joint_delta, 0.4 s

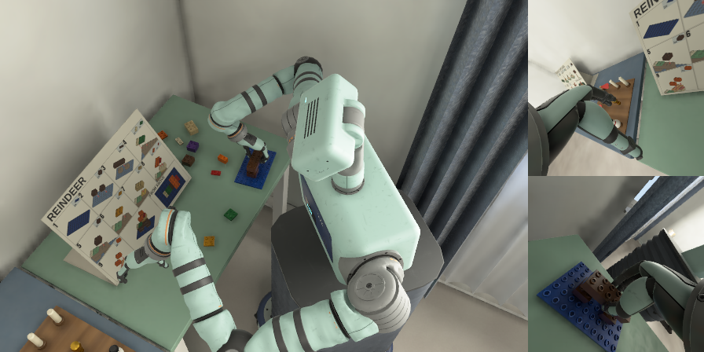R joints -35 63 18 122 137 -131 -85, 124 -434 58, -1 0 -100, -81 58 1, 26, tips 12 20 104, 17 58 105, 3 59 105. L joints 75 14 -48 95 77 -133 118, 517 -55 230, 0 0 -100, -100 0 0, 81, tips 13 10 103, 18 -89 104, 3 -89 105. Torso joints 221. Base. Camera 393 503 1303, -18 -56 -81, -95 30 0

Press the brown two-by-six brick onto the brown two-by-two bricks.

R512492483488482499497485t503527491i500483494m500491497 B500500500
